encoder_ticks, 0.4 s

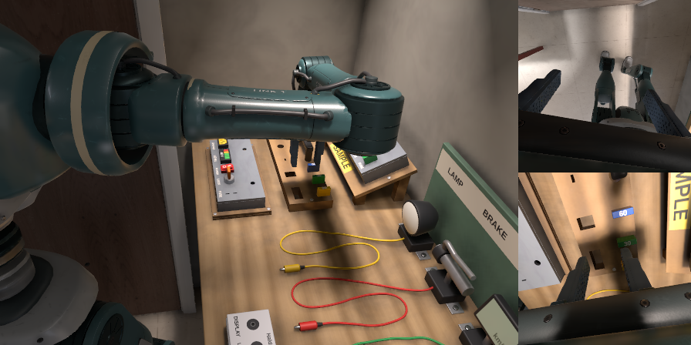R joints 81 87 -95 103 -94 77 0, 372 -469 93, 0 0 -100, 30 -95 0, 43. L joints 112 58 -84 134 -64 99 -102, 293 196 299, 0 0 -100, 0 -100 0, 110. Torso joints 455. Base. Camera -404 -463 650, 78 10 -61, 14 -99 2
2972,3033,965,3225,982,2919,2047,43,3327,2710,1089,3571,1319,3174,893,110,455,0,0,2048

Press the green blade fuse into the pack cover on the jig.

2944,3018,959,3134,994,2881,1971,43,3327,2710,1088,3571,1319,3175,893,110,455,0,0,2048
